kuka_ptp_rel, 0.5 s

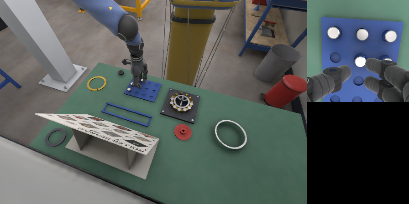R joints 86 56 -124 127 -60 -23 -12, 486 -317 59, -1 1 -100, -97 22 1, 20, tips 0 -22 177, 15 21 178, -15 21 178. Torso joints 913. Base. Camera 1048 -173 707, -56 -6 -83, -11 99 0

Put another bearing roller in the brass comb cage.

PTP_REL {A1 -0.34, A2 1.02, A3 0.01, A4 -0.13, A5 0.25, A6 -0.19, A7 -1.22}
GRIP(20.3)
